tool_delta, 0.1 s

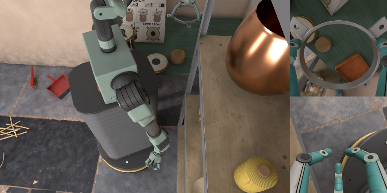R -13 1506 345, -23 91 -35, -60 15 79, 36, tips 0 -26 146, 22 13 147, -22 13 147. L 218 791 1091, 0 100 -1, 23 1 97, 142, tips 0 90 141, 78 -46 141, -80 -47 139. Base. Camera 1839, -4 85 53, 100 4 0

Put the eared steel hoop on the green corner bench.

R501500500500500500501t500500501i501500500m500500500 L502498497500500500500t499471508i453523509m548525510 B500500501
